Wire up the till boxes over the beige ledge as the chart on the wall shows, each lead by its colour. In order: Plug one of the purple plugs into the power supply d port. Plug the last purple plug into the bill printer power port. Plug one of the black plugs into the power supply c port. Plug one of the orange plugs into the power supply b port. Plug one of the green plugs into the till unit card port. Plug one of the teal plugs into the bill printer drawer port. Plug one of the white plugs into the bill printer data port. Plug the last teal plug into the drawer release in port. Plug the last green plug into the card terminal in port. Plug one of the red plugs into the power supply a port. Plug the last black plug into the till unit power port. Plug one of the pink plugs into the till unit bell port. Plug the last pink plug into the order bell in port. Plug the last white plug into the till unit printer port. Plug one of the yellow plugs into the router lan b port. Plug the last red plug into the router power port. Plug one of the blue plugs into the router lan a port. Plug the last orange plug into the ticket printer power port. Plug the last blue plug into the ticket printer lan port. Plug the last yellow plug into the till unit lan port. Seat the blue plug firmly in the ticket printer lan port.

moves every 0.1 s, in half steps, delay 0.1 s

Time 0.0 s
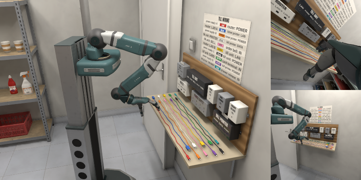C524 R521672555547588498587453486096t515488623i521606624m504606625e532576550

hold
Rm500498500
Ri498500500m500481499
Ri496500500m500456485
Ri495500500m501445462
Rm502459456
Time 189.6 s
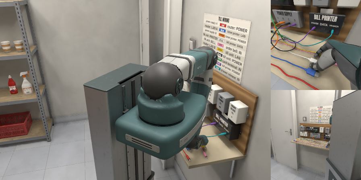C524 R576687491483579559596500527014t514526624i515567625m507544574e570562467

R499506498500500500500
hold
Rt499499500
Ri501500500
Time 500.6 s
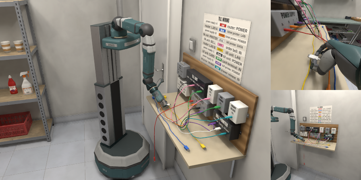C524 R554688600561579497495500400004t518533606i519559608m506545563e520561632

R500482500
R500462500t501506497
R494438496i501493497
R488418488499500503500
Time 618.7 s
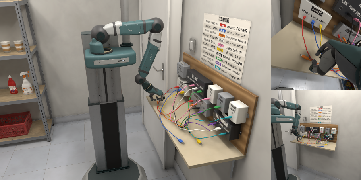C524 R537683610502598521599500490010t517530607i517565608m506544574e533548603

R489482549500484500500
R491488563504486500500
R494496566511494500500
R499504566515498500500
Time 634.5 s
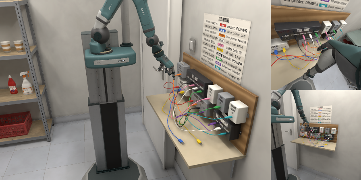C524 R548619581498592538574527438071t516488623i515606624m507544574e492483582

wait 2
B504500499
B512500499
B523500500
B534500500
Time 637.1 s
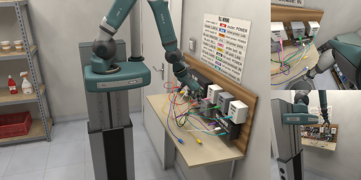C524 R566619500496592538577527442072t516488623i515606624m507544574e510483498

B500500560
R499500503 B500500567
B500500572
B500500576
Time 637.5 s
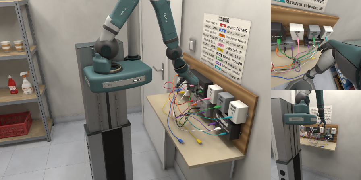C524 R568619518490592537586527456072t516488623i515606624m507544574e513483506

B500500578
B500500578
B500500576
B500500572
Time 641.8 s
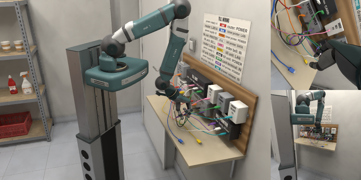C524 R565658509514595471591499541012t515527624i515565625m506544575e552518511

R476590471489498496500
R478580475490498498500
R480566480492498497500
R488538488
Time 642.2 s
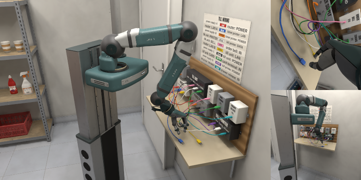C524 R560678503518592464590500543012t515527624i515565625m506544575e560546505

R496514495
hold
hold
R500498500
hold
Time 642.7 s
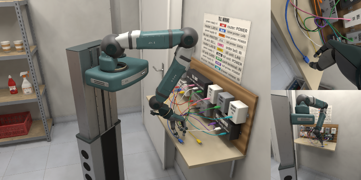C524 R559679502518591463590500543012t515527624i515565625m506544575e560549504

hold
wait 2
R500516500498498501500
R500532500497496499500
R500534500
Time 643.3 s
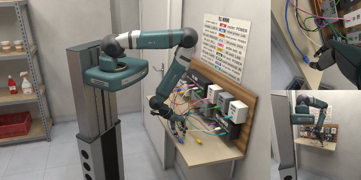C524 R559681502518591463590500544012t515527624i515565625m506544575e560550504

R500528500
R500522500
R500516500
R500510500
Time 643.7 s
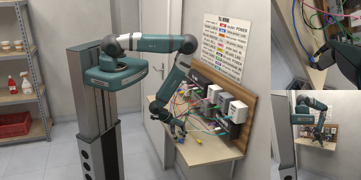C524 R560687502519591462589500545012t515527624i515565625m506544575e561556505

hold
hold
Rt500504500i500496500
hold
hold
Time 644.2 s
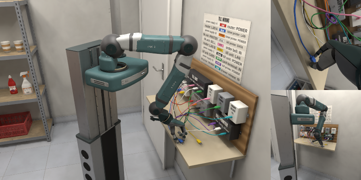C524 R559688502519591462589500545012t515528624i515565625m506544575e561557505

Rt501504500i501495500
R498502501
Rt501503500i501495500
Rt500503500i501493499
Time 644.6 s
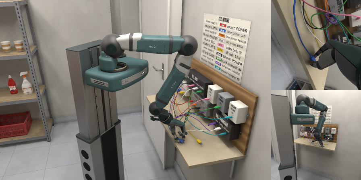C524 R560688503520591462589499545006t515533624i515563626m506544575e561557505

Rt500501500i500496499
Rt500503499i501494498m500500498
Rm500500497
Rt501504499i501493498m500500497
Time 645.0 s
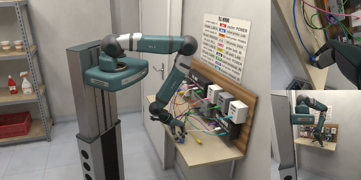C524 R560688503520591462589499545004t515533624i515561626m506544574e561557505

Ri501494499m500500497
Rm500500497
hold
R497504499495494498500
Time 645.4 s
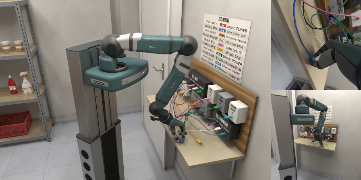C524 R560688503520591462589499545004t515533624i515561626m507544570e561557505

R496504500487484495500
R495506502481480491500
R495506502480478489500
R495506502479478487500
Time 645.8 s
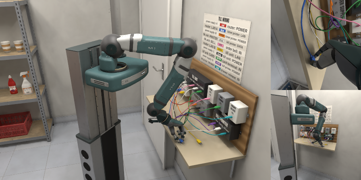C524 R559688503529585456584499555004t515533624i515561626m507544569e561561506

R495506502478480486500
R495506502480482485500
R495506502479482483500
R493506503478482481500
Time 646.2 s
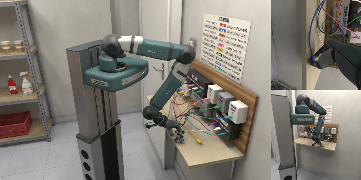C524 R559688503545574450575500566004t515533624i515560626m507544569e560568508

R493506503478484481500
R495504502485488485500
R498504501492494492500
hold
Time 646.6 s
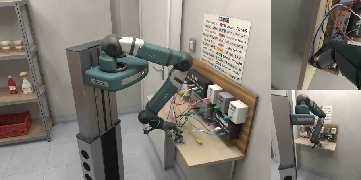C524 R559688503558561446568500573004t515533624i515560626m507544569e558578509

hold
Rt500507498i501493498m500500499
Rt501514496i502486495
R500500500t502521492i504478491m500500497
R500498500t503523491i505476490m500500497
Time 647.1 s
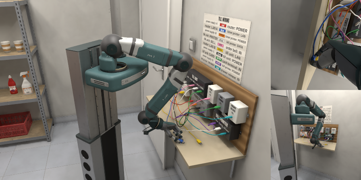C524 R559689503558560446568500573003t515534624i516560626m507544569e558578509

R501482502t503523491m500500497
R508462503499500503500t502516495i503483494m500500497
R520440500502500514500t501510497i502489496
R531426497502502525500m500501498
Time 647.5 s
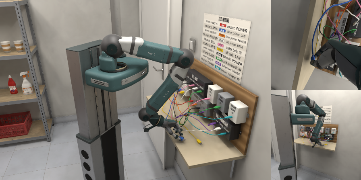C524 R561681504556563446568503573003t515534624i516560626m507544564e560568510

R537422499499500533500
R533424505498496534500t501513496i502487496
R527422516492488532500t502516495i503484495
R520422526488480527500t502518494i503482494
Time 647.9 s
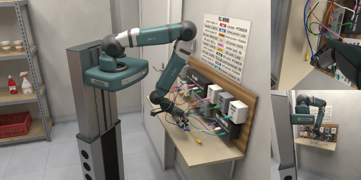C524 R566667504542573446564518575003t515534624i516560626m507545563e560542510

R513426534486474524500t503520493i504480492
R510430537487472519500t503522491i504478490
R508432538486470517500t503523491i503477490
R504436540485470515500t504523491
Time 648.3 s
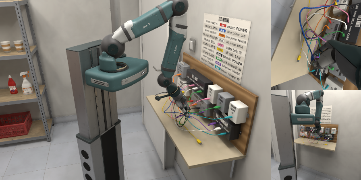C524 R569651512541574446544535582001t513535624i524558626m507545563e550515516

R504438544486468513500t508520493i497480491m500500499
R504440549487468510500t509514496i500486495
R505444555488466508500t508510497i498490496
R502450563489466505500t508513496i496487495
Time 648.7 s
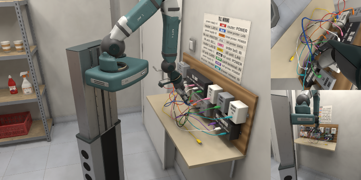C524 R570638522548572449520547586002t513535624i519559626m507545562e536498521

R501460576493466499500t505511496i500489496
R500470588496466495500t502513496i502487496
R497486597500466489500t500516495i502485495
R495500603504470485500t500518494i503483494
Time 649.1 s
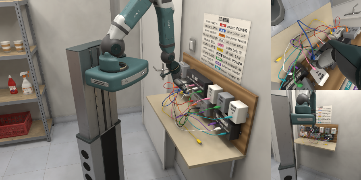C524 R571629539561569460499551586003t519534624i516560626m507545562e526490528

R494508605508472483500t501520492i504480492
R493508608512476484500t501522492i504478491
R489508608513478485500t501523491i503476490
R484508608512480488500t501522491i503476490
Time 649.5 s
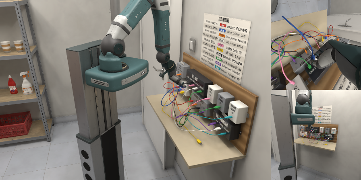C524 R571630561575563477487547587003t518535624i517560626m507545562e525494540

R482506608514482492500
R480504607515486495500t505522491i498476489
R477502606515488500500
R475500605514490502500t507523491i503477490
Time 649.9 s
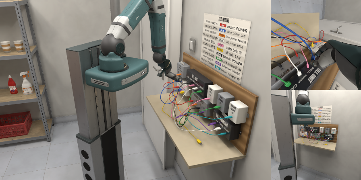C524 R567631587580560494478538590002t515535624i516559626m507545562e521500553

R473498606515492504500
R471498607515492504500
R471498607513492505500i498476489
R472498604514494507500
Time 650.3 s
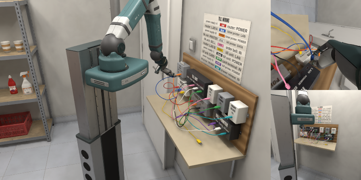C524 R562631607578563504472529591002t515535624i523559626m507545562e517502560

R475500605514496507500
R479504606515496504500t507523491
R488512606516496502500
R500520603515496500500
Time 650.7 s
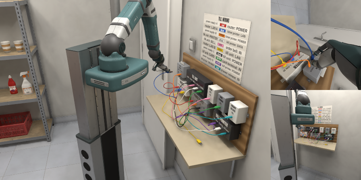C524 R558632630575565513468519593002t516535624i521559626m507545562e513507567

R518528590514498498500
R534530577514500496500t507523491i499476489
R544522550509502496500
R544508524505504498500
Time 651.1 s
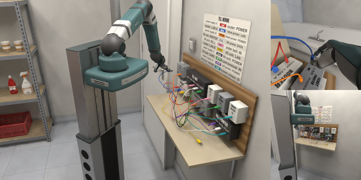C524 R563638648576562519468510594003t518535624i518559626m507545562e514520575

R527500508i503478491
R507500501t501520492i503482493
Rt498513496i502488496
Rt496510497i501490497
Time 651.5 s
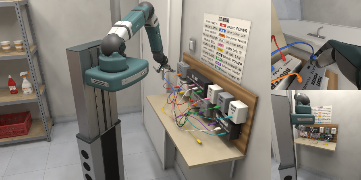C524 R568638650577561519470509595002t523535624i516559626m507545562e516524576

hold
Rt497510497
Ri502489496
R499500498500500500500
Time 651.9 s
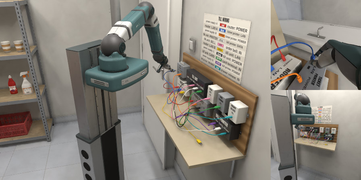C524 R568638650577561519470509595003t519534624i515560626m507545562e516524576

hold
hold
hold
R507506495495498498500
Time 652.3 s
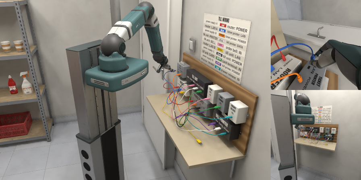C524 R568638650577561519470509595003t518534625i516560626m507545562e516524576

R513510490489496496500
R515512489489496496500t499511497
R513510490490498498500
R513506494
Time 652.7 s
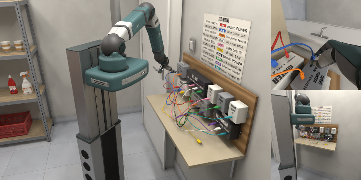C524 R570640648578560516468516593004t517534625i516560626m507545562e517525576

R510502498497500499500
R509500500
R507500501
R504500500
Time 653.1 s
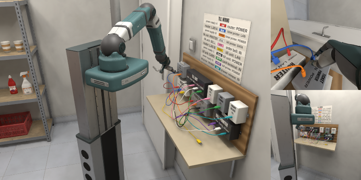C524 R573641648578560515468518593004t517534625i516560625m507545562e518526576

R507498501t500514495i502487496
R510498502t500516494i502485495
R510496502t501519493i503483494
Rt501520492i503480492
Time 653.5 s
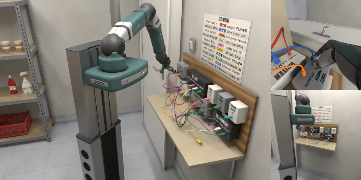C524 R573641648578560515468519593003t517534624i516559625m507545562e518526576

R510500502500500500500t501522491i504478491
Rt501523491i504477491
hold
R506500504502500499500i499477490
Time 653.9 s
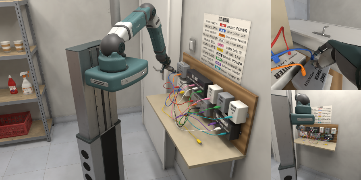C524 R573641648578560514468519593002t515535624i522559626m507545562e518526575

R506498504
Rt505523491
Rt506523491i504479491
hold
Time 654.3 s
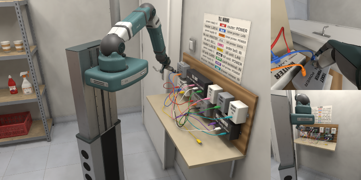C524 R573641648578560515468519593003t515534624i516559625m507545562e518526576

hold
hold
R507498501
R500498500
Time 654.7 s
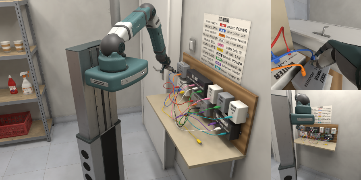C524 R573641648578560515468519593003t517534624i516558625m507545562e518526576

R491498500t501524490
R485494505507502501500
R479490507511504504500t501518494i502485495
R478488510511504504500t501511496i501491497
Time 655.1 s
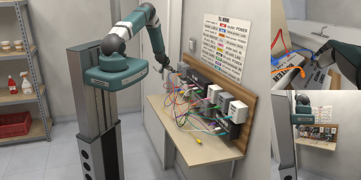C524 R571640649578561516468515594003t516534624i516559625m507545562e518525576

R483490510510502502500
R492494506507502501500
Rt501511497i502489497
hold
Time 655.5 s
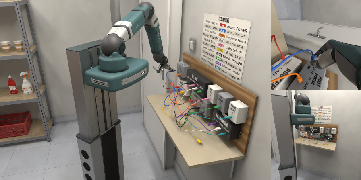C524 R568638650577561519470509595003t516534624i516560626m507545562e516524576

hold
hold
R506506493506504499500
R510512487513508501500
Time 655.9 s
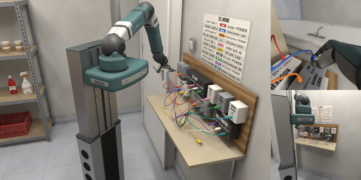C524 R568638650577561519471507595003t516534624i516560626m507545562e516525576

R509514485515508500500t501509497i501491497
R510510487513506501500
R509506491511506500500
R508506494t501508498i501492498
